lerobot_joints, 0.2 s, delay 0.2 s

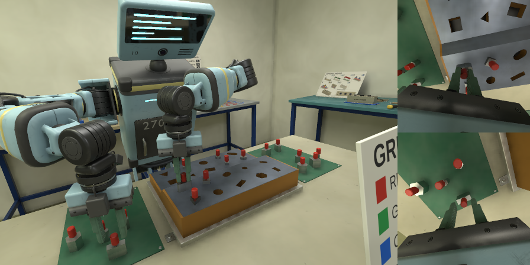R joints 123 47 -103 93 -85 81 -120, 545 -280 63, 0 1 -100, 27 96 1, 34. L joints 128 -4 -102 74 -74 82 -129, 490 -85 108, -1 0 -100, 41 91 0, 15. Torso joints 418. Base. Camera 945 -258 378, -85 43 -29, 47 88 -7
{"right_j1.pos": 122.9, "right_j2.pos": 46.9, "right_j3.pos": -103.4, "right_j4.pos": 92.7, "right_j5.pos": -85.0, "right_j6.pos": 81.5, "right_j7.pos": -119.7, "right_grip.pos": 31, "left_j1.pos": 128.0, "left_j2.pos": -3.5, "left_j3.pos": -101.8, "left_j4.pos": 74.0, "left_j5.pos": -74.0, "left_j6.pos": 81.9, "left_j7.pos": -129.3, "left_grip.pos": 14, "t1.pos": 417.8, "forward.pos": 0.0, "left.pos": 0.0, "turn_left.pos": 0.0}

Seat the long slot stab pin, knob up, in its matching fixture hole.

{"right_j1.pos": 122.3, "right_j2.pos": 46.7, "right_j3.pos": -104.9, "right_j4.pos": 92.5, "right_j5.pos": -85.3, "right_j6.pos": 79.6, "right_j7.pos": -119.8, "right_grip.pos": 31, "left_j1.pos": 126.8, "left_j2.pos": -3.6, "left_j3.pos": -102.6, "left_j4.pos": 74.0, "left_j5.pos": -74.9, "left_j6.pos": 80.8, "left_j7.pos": -129.2, "left_grip.pos": 10, "t1.pos": 419.2, "forward.pos": -0.2, "left.pos": -0.1, "turn_left.pos": 0.0}
